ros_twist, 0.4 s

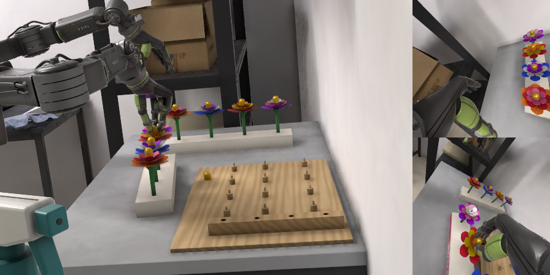R 416 -302 150, 1 0 -100, 93 37 1, 9, tips 16 35 124, 24 60 125, 6 59 125, -10 43 56, -22 41 51. L 647 35 235, 0 0 -100, -100 0 0, 96, tips 15 12 123, 21 -106 124, 4 -106 125, -13 -107 122, -28 -104 102. Base. Camera -356 -1619 482, 56 79 -24, 80 -59 -10

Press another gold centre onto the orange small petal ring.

right_twist: {linear: {x: -0.001, y: 0.000, z: 0.004}, angular: {x: 0.00, y: 0.00, z: 0.00}}
right_gripper: {position: 0.000}
right_thumb: {thumb_x: -0.004, thumb_y: -0.016, thumb_z: 0.005}
right_index: {index_x: 0.003, index_y: 0.007, index_z: 0.004}
right_middle: {middle_x: 0.000, middle_y: 0.006, middle_z: 0.005}
right_ring: {ring_x: 0.000, ring_y: -0.001, ring_z: 0.003}
right_little: {little_x: 0.000, little_y: 0.000, little_z: 0.000}
left_twist: {linear: {x: -0.002, y: 0.001, z: 0.001}, angular: {x: 0.00, y: 0.00, z: 0.00}}
left_gripper: {position: 0.096}
left_thumb: {thumb_x: 0.000, thumb_y: 0.000, thumb_z: 0.000}
left_index: {index_x: 0.000, index_y: 0.000, index_z: 0.000}
left_middle: {middle_x: 0.000, middle_y: 0.000, middle_z: 0.000}
left_ring: {ring_x: 0.000, ring_y: 0.000, ring_z: 0.000}
left_little: {little_x: 0.000, little_y: 0.000, little_z: 0.000}
cmd_vel: {linear: {x: 0.000, y: 0.000}, angular: {z: 0.000}}
